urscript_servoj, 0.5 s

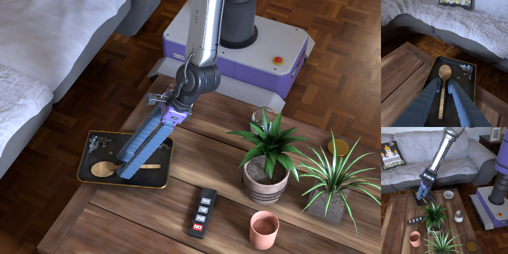R joints 77 89 60 -58 37 -57, 28 -916 33, -46 -25 -85, -49 87 0, 29. Torso joints 191. Camera 649 -1712 1427, -28 56 -78, 90 43 -2
servoj([1.3439, 1.5495, 1.0443, -1.0093, 0.6434, -0.9960])
rq_move(216)
set_torso([0.191])

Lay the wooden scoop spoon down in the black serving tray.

servoj([1.3428, 1.5057, 1.0913, -1.0046, 0.6439, -1.0000])
rq_move(215)
